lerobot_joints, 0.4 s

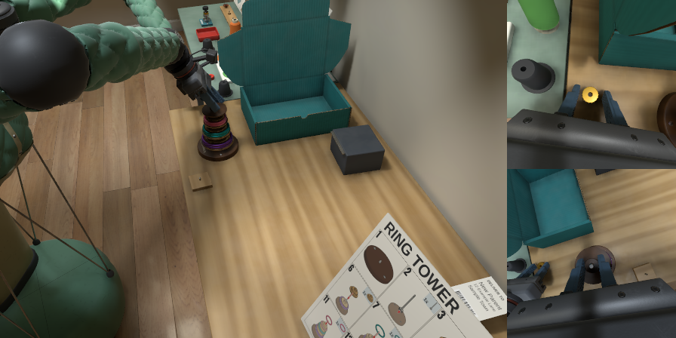R joints 113 3 -111 108 -106 62 93, 661 264 159, 46 17 -87, 33 -94 -1, 24. L joints 89 84 -109 133 -141 64 -101, 618 463 21, 56 15 -81, 26 -97 0, 42. Torso joints 554. Base. Camera 963 -679 816, -15 72 -68, 98 18 -2
{"right_j1.pos": 113.1, "right_j2.pos": 3.0, "right_j3.pos": -111.1, "right_j4.pos": 107.9, "right_j5.pos": -105.8, "right_j6.pos": 62.1, "right_j7.pos": 92.6, "right_grip.pos": 22, "left_j1.pos": 89.4, "left_j2.pos": 84.0, "left_j3.pos": -109.5, "left_j4.pos": 133.0, "left_j5.pos": -140.9, "left_j6.pos": 64.1, "left_j7.pos": -101.1, "left_grip.pos": 38, "t1.pos": 554.0, "forward.pos": 0.0, "left.pos": 0.0, "turn_left.pos": 0.0}

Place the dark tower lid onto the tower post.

{"right_j1.pos": 112.7, "right_j2.pos": 3.0, "right_j3.pos": -111.1, "right_j4.pos": 107.9, "right_j5.pos": -106.1, "right_j6.pos": 62.3, "right_j7.pos": 92.9, "right_grip.pos": 0, "left_j1.pos": 89.2, "left_j2.pos": 84.1, "left_j3.pos": -109.6, "left_j4.pos": 132.9, "left_j5.pos": -141.2, "left_j6.pos": 63.9, "left_j7.pos": -101.0, "left_grip.pos": 38, "t1.pos": 553.8, "forward.pos": -0.1, "left.pos": 0.0, "turn_left.pos": 0.0}
